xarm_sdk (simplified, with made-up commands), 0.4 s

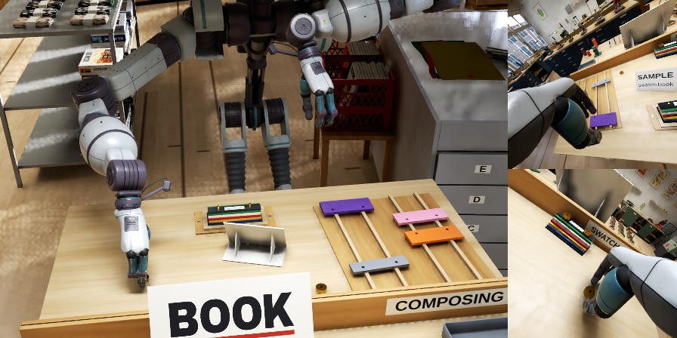R 905 -456 26, 1 0 -100, 100 -5 1, 22, tips 21 29 153, 22 87 154, 9 54 93. L 601 63 269, 0 -1 -100, -94 -34 0, 38, tips 21 -29 153, 30 -87 155, 6 -87 155. Base. Camera 2136 -360 1022, -85 14 -50, 17 99 -2
right.set_servo_cartesian([904.8, -455.5, 25.8, 179.5, 0.1, 86.9])
right.set_gripper_position(155)
right.move_thumb(21.4, 28.7, 153.1)
right.move_index(22.3, 87.2, 154.4)
right.move_middle(8.9, 54.3, 92.8)
left.set_servo_cartesian([600.8, 62.9, 269.2, -179.9, -0.4, -70.2])
left.set_gripper_position(274)
left.move_thumb(21.1, -28.5, 153.4)
left.move_index(30.3, -87.3, 154.6)
left.move_middle(6.1, -87.3, 154.6)
base.move(0.0, 0.0, 0.0)

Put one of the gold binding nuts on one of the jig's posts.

right.set_servo_cartesian([904.6, -455.7, 22.6, 179.5, 0.0, 86.9])
right.set_gripper_position(153)
right.move_thumb(21.6, 29.3, 153.2)
right.move_index(22.2, 87.2, 154.4)
right.move_middle(8.9, 54.4, 93.1)
left.set_servo_cartesian([600.6, 62.7, 269.1, -179.9, -0.4, -70.2])
left.set_gripper_position(276)
left.move_thumb(20.9, -28.7, 153.4)
left.move_index(30.3, -87.6, 154.6)
base.move(0.0, 0.1, 0.0)
